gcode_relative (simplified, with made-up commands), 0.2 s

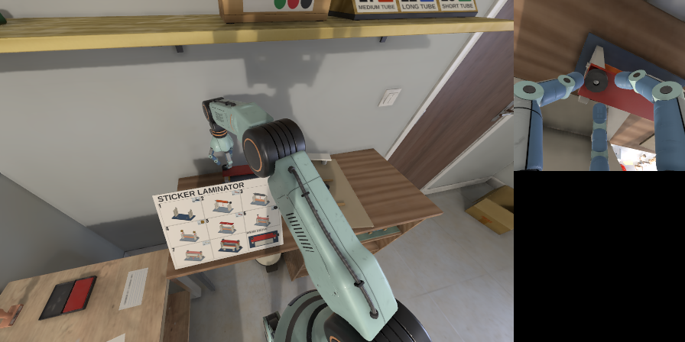R 635 175 180, -1 0 -100, -20 -98 0, 41, tips 0 -29 146, 25 14 146, -24 15 146. Base. Camera 47 189 715, 67 -19 -72, -27 -96 0

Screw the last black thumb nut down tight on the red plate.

G91 G1 X3.5 Y-22.0 Z9.1 A0.2 B-0.9 C12.0 S41.5
